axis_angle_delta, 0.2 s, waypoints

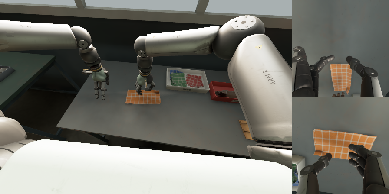R 527 47 924, 0 0 -100, -27 96 0, 44, tips 0 -32 145, 23 30 146, 0 30 147, -23 30 147. L 520 304 947, 1 0 -100, 100 -4 1, 30, tips 0 25 145, 23 -95 136, 0 -23 147, -23 -102 129. Base. Head 5 56. Camera 126 8 1443, 55 5 -83, 9 -100 0

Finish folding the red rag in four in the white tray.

right position: -1.2 1.8 0.2; rotation: -0.01 0.01 -1.00 13.9; gripper: 4.3; thumb: 0.0 0.0 0.0; index: 0.0 0.0 0.0; middle: 0.0 0.0 0.0; ring: 0.0 -0.1 0.0
left position: -1.6 2.6 0.6; rotation: 0.97 0.19 0.13 0.2; gripper: 3.1; thumb: 0.0 0.0 0.0; index: 0.0 -0.4 -0.4; middle: 0.0 0.0 0.0; ring: 0.0 0.0 0.0
base: 0.0 0.0 0.1
head: -0.6 -0.1
